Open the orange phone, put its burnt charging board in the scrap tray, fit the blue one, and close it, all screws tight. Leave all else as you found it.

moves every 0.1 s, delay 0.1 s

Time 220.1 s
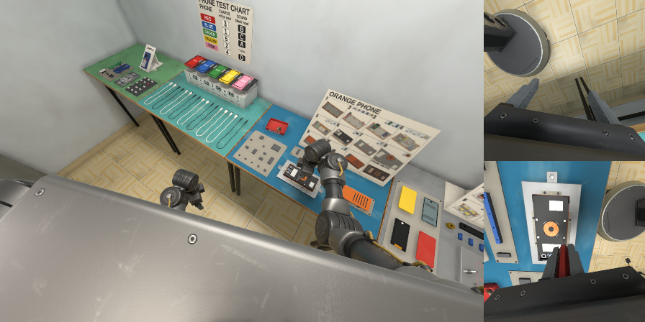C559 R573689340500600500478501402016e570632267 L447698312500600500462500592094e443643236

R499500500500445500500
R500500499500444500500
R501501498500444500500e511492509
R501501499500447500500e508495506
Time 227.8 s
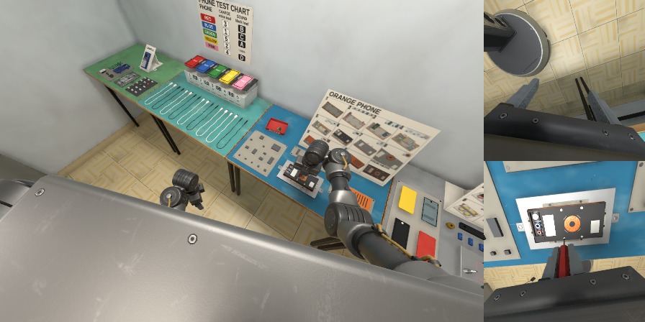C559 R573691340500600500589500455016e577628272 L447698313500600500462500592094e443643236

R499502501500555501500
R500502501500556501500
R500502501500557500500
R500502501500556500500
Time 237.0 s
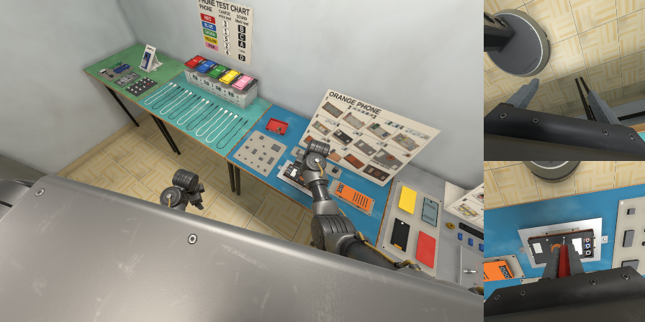C559 R574690341500600500409500541016e567633265 L447698312500600500462500592094e443643236

R499500500500447500500
R499500500500447501500
R499500500500448500500
R499500500500448500500
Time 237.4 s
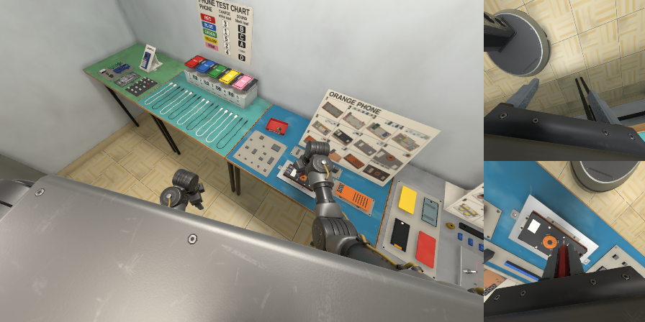C559 R573690341500600500406500465016e567634263 L447698312500600500462500592094e443643236

R499500499500448500500
R499499499500448500500
R499500499500448500500
R500500499500448500500
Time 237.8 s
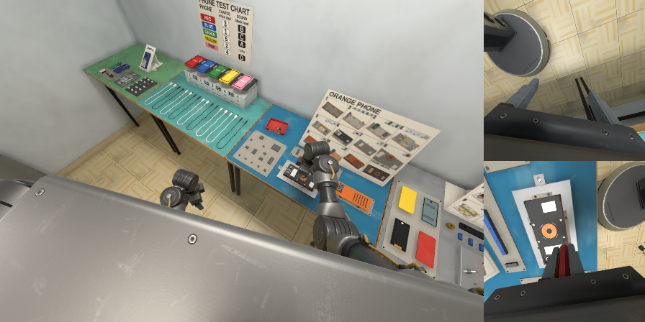C559 R573690341500600500457500410016e568633264 L447698312500600500462500592094e443643236

R500500499500447501500
R500500499500448500500
R500500499500448500500e504497506
R501500499500448500500
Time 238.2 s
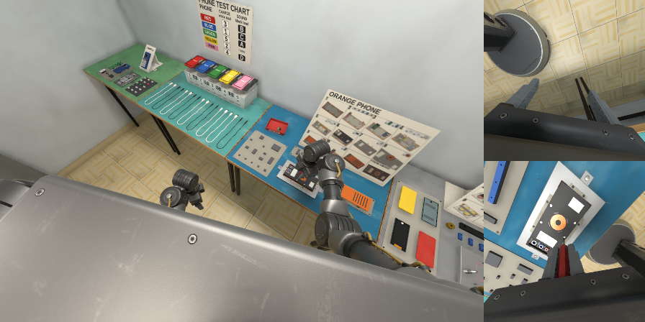C559 R573690340500600500532500405016e570632266 L447698312500600500462500592094e443643236

R501500499499450500500
R501501499500462500500
R501502499500478501500
R500504499500491500500
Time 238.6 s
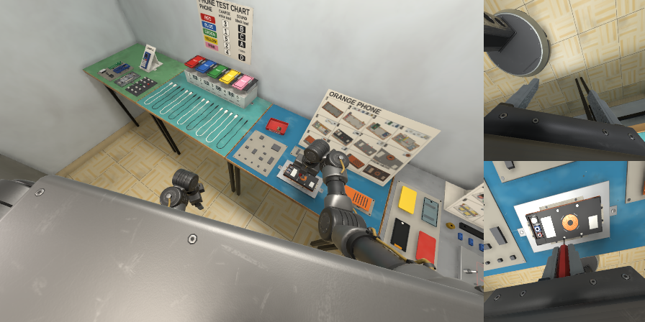C559 R573690340500600500585500447016e573630269 L447698312500600500462500592094e443643236

R500505500
R500503500500500500500
hold
hold
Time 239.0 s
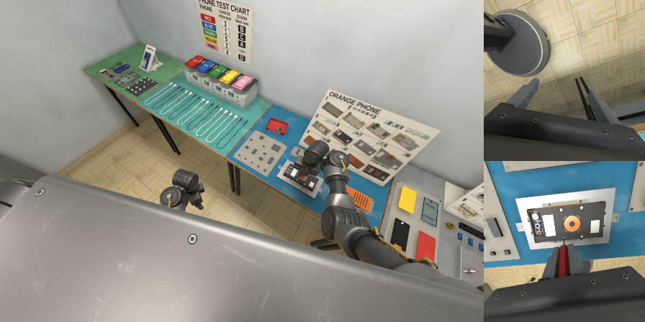C559 R574691340500600500589500455016e575630270 L447698313500600500462500592094e443643236

hold
R499502500500524500500
R499502501500546500500
R499502501500557500500
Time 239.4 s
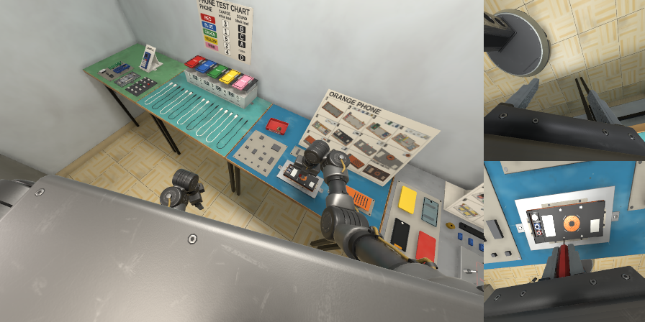C559 R573691340500600500583500445016e574630269 L447698313500600500462500592094e443643236

R500502501500558501500
R500503501500557501500
R500503501500557500500
R500503501500557500500
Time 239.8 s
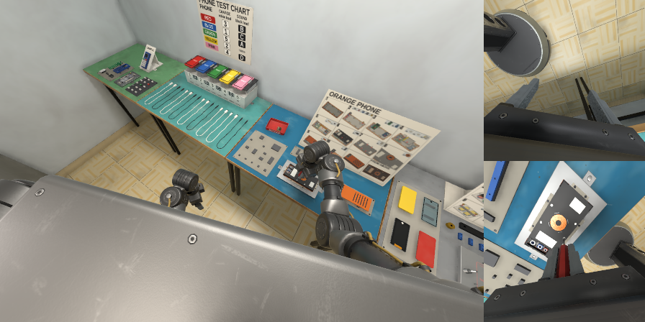C559 R573691341500600500517500401016e570632266 L447698313500600500462500592094e444643236

R501503501500558501500
R501503501500559500500
R501503501500558500500
R501503500500558500500
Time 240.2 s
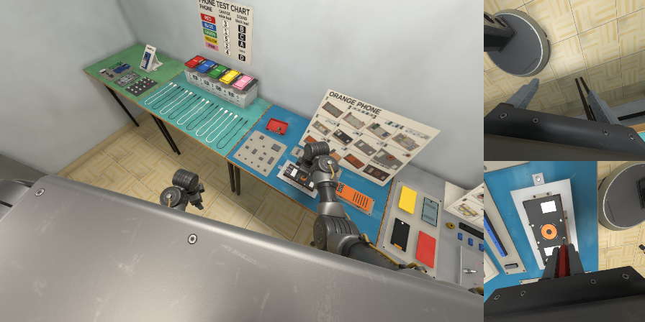C559 R573691341500600500439500421016e569633264 L447698313500600500462500592094e443643236

R501503500500558501500
R501503500500558501500
R501503500500558500500
R501503499500558500500
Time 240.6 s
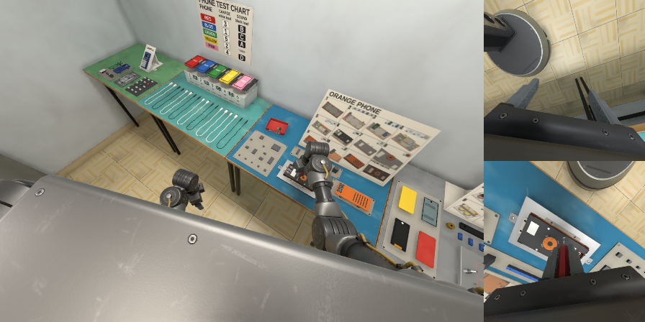C559 R574691342500600500400500491016e567633264 L447698313500600500462500592094e443643236

R501503499500558501500
R501503499500557501500e492495508
R501503499500558500500
R500503498500558500500
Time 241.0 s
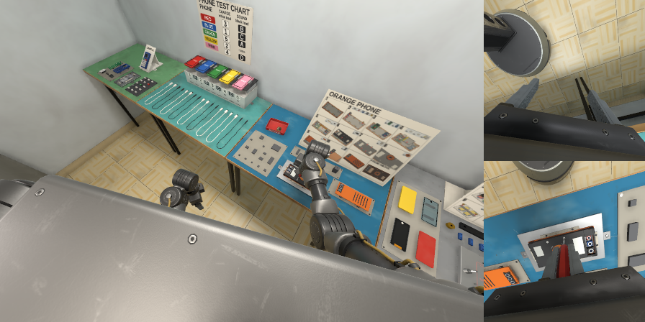C559 R574691341500600500426500567016e565632267 L447698313500600500462500592094e443643236

R500503498500558500500
R500503498500558500500
R500503498500556500500
R499503498500544500500
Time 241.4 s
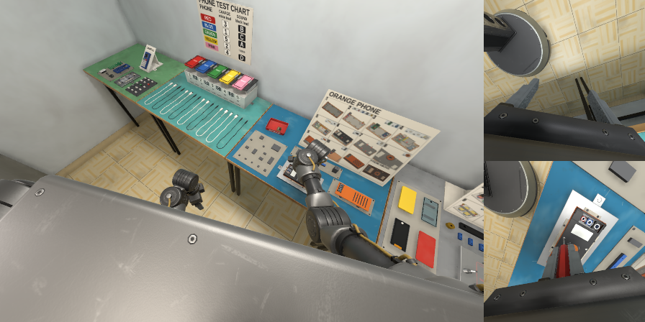C559 R575691341500600500499500600016e562629272 L447698313500600500462500592094e443643236

R499503499500532500500
R499503499500522500500
R500503499501516501500e497501499
R500503499501512501500
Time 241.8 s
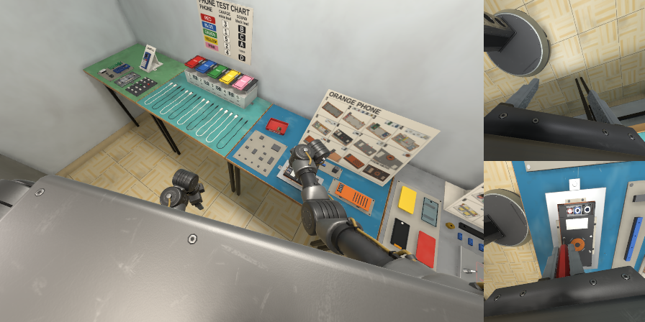C559 R574691341501600499547500588016e559626276 L447698313500600500462500592094e443643236

R500503499500509500500
R499503500500508500500
R500500501500500500500
hold
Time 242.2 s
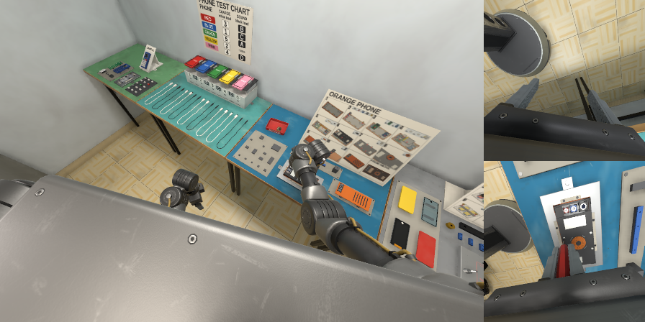C559 R574691341500600500557500582016e559626276 L447698313500600500462500592094e443643236

hold
hold
hold
R500502500501502500500
